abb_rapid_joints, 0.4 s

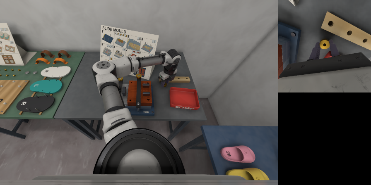R joints -28 86 96 96 -85 -84 76, 741 -177 12, 1 1 -100, 59 -81 0, 31. Torso joints 642. Base. Head 0 54. Camera 243 0 604, 58 0 -81, 0 -100 0
MoveAbsJ [-28.4,86.2,96.3,96.1,-84.7,-84.4,76.0], vmax, fine, tool0;
g_MoveTo 30.7;
Set_torso [642.3];
Set_base [0.0,0.0,0.0];
Set_head [0.1,54.4];

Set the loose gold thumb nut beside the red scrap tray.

MoveAbsJ [-28.7,85.0,97.0,95.9,-83.6,-83.4,76.3], vmax, fine, tool0;
g_MoveTo 44.8;
Set_base [-0.1,0.2,0.0];
Set_head [-0.1,54.3];
